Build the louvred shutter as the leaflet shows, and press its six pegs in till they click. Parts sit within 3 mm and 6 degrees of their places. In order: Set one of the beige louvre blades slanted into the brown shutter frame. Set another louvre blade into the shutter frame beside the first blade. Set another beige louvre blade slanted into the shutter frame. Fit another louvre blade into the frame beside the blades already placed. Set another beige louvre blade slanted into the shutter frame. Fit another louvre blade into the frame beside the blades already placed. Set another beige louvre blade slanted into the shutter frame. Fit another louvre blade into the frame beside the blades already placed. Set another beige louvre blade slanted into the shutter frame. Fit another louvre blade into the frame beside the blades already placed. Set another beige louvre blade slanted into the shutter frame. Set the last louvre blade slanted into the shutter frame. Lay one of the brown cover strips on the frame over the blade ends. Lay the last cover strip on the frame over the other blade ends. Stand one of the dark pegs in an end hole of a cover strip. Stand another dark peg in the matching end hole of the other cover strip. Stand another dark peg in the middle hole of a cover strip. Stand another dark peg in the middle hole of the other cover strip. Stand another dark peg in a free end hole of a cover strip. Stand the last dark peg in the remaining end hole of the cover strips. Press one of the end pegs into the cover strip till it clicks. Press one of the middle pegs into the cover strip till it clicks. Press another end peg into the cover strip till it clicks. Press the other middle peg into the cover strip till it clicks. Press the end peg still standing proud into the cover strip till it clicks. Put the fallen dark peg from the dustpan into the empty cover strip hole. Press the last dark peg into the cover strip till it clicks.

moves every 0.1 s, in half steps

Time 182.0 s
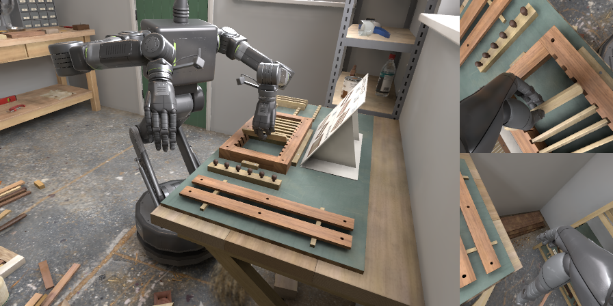C528 R464586432500600500521500402096t515488623i521606624m504606625r487607622l472604602e384550482 L536615509528583548533445577000t515461624i524446626m506445625r490457556l478459551e555577575

L504506508
L504512512
L506516515
L504516514
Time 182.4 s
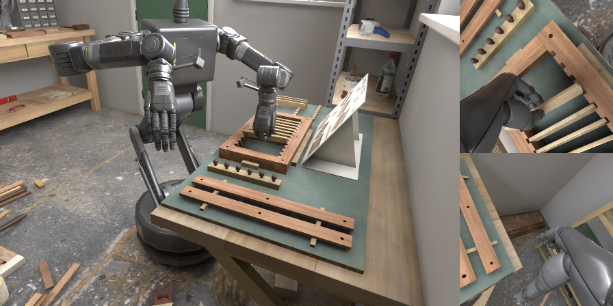C528 R464586432500600500521500402096t515488623i521606624m504606625r487607622l472604602e384550482 L536617510528583549531444577000t515461624i524446626m506445625r490457556l478459551e555579577

L501512511501500503500
L501508511503498503500
L503506510502496505500
L504508508502494507500
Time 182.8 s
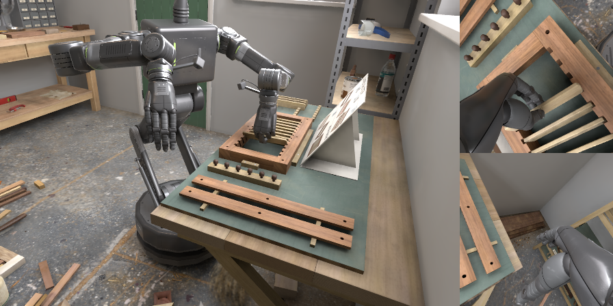C528 R464586432500600500521500402096t515488623i521606624m504606625r487607622l472604602e384550482 L537620512526582550531444576000t515461624i524446626m506445625r490457556l478459551e556580578

L505512510502494507500
L507516515502496507500
L509522518
L507522517
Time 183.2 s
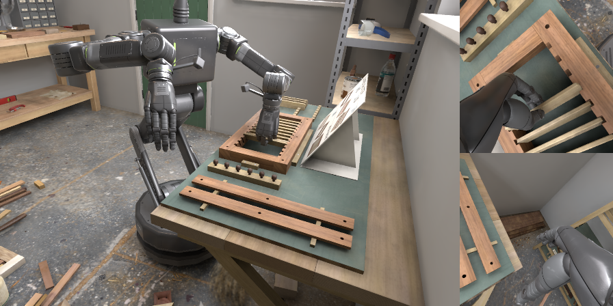C528 R464586432500600500521500402096t515488623i521606624m504606625r487607622l472604602e384550482 L538624514520583552531444577000t515461624i524446626m506445625r490457556l478459551e557583581

L504512512
hold
hold
Lt505467483i495520490m499516491
Lt501488496i498507497m500506497
